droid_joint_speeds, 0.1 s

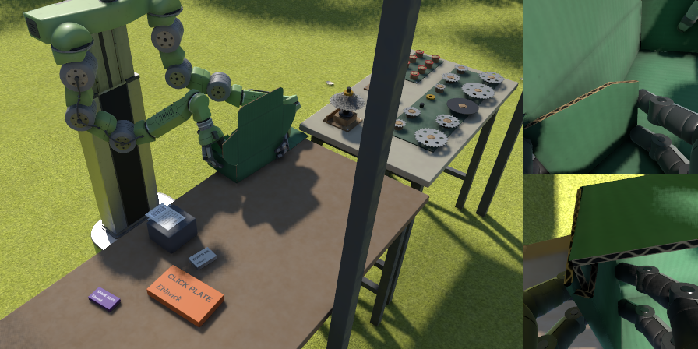R joints -48 -10 46 85 25 -126 7, 442 88 826, 45 1 -89, 17 98 10, 13, tips 18 -18 146, 18 11 146, -18 11 147, -18 -14 147. L joints 39 9 48 25 117 -135 27, 526 281 813, 31 -89 -34, -95 -28 -13, 41, tips 18 26 146, 18 -31 147, -18 -28 146, -18 26 147. Torso joints 617. Base. Camera 1527 -986 2002, -49 60 -63, 77 64 1

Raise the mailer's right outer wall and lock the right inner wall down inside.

[-0.11, 0.03, -0.08, 0.01, -0.27, 0.10, -0.08, 1.00, 0.001, -0.039, 0.003, 0.000, 0.050, 0.010, 0.000, 0.040, 0.014, 0.000, -0.040, 0.005, 0.00, 0.00, 0.00, 0.00, 0.00, 0.00, 0.00, 0.80, 0.000, 0.000, 0.000, 0.000, 0.000, 0.000, 0.000, 0.000, 0.000, 0.000, 0.000, 0.000, 0.000, 0.000, 0.000, 0.00]
